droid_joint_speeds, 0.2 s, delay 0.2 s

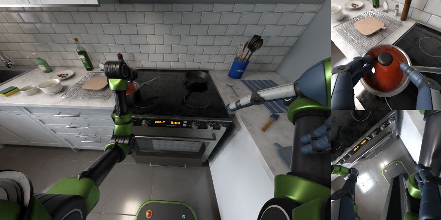R joints 32 95 141 -60 115 51, 266 -199 1254, 27 8 -96, -45 -87 -19, 126, tips 0 -75 146, 12 74 147, -12 74 147. L joints 1 46 111 8 -99 112, 722 286 1078, 58 50 -65, 62 -78 -5, 62, tips 0 41 146, 12 -38 147, -12 -38 147. Torso joints 421. Camera 116 4 1431, 71 4 -70, 5 -100 0

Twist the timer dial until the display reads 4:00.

[-0.01, 0.00, 0.00, 0.00, 0.01, 0.01, 0.00, 0.000, 0.000, 0.000, 0.000, 0.000, 0.000, 0.000, 0.000, 0.000, -0.56, -0.50, 0.44, -0.56, 0.46, 0.15, 0.50, 0.000, 0.000, 0.000, 0.000, 0.000, 0.000, 0.000, 0.000, 0.000, 0.000]
